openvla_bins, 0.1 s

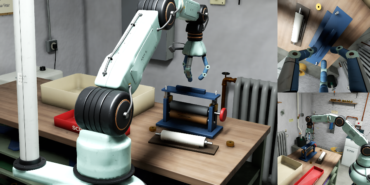R 221 -64 1566, 0 96 29, 50 -25 83, 42, tips 0 -29 147, 25 14 146, -25 15 146. Base. Camera 638, 0 -95 -30

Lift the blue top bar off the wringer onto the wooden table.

127 128 129 128 128 128 75 128 128 128 128 128 128 128 128 128 128 128 128
